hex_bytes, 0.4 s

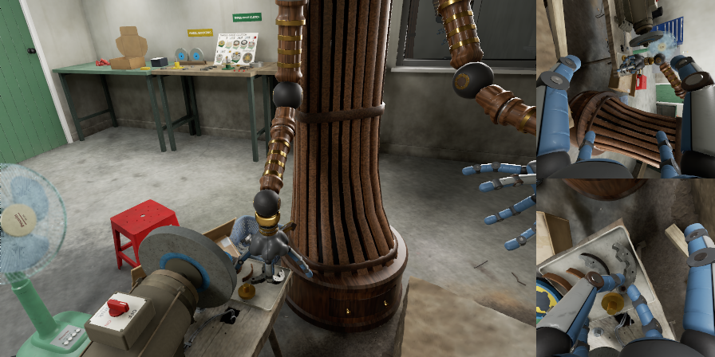R -31 800 859, 0 100 0, -6 0 -100, 11, tips 0 -15 179, 128 0 171, 0 15 179, -128 0 171. L 542 476 733, -87 47 15, -49 -75 -45, 195, tips 0 110 179, 110 0 179, 0 -110 179, -110 0 179. Base. Camera 858, -2 45 89, 100 5 0

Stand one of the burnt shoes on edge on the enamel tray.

86585B78F818812908FFF800800800800800800800800800800800800800800800800800800000800800800800800800800800800800800800800800800
